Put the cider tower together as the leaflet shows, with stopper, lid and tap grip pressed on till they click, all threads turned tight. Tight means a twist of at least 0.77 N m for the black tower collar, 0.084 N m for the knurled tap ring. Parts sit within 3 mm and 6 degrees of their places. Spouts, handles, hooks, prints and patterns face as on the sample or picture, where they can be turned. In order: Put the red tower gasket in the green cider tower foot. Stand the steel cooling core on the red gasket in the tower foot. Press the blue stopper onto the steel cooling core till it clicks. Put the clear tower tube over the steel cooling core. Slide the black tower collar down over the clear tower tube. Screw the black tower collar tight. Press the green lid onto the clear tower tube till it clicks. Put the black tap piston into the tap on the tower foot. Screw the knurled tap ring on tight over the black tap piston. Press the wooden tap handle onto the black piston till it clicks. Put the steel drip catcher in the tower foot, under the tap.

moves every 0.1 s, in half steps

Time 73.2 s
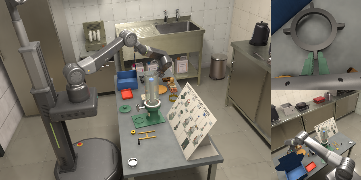C531 R520729664457584532560500580010e477621620

R499408499499500499500
R500386497494500494500
R499374496493500490500
R499370493490498487500
R500372492489500486500
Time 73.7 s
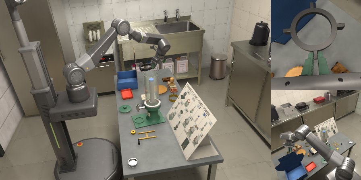C531 R520701663463589528560500580010e468599617

R500372492487500484500
R500370489486500483500
R499370487486500483500
R496372484486500483500
R495372483487498484500
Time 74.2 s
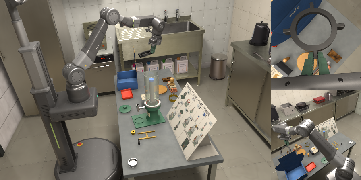C531 R520663660479597515560500580010e453580613

R492372480490496487500
R489372474493486490500
R483376469494472491500
R475394460497456497500
R470418451500446500500
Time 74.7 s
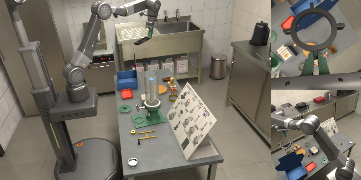C531 R516632652484599506537500593010e442569607

R468454444501442501500
R464486440501442504500
R464504440498440507500
R464508440500438508500
R465510439498436510500
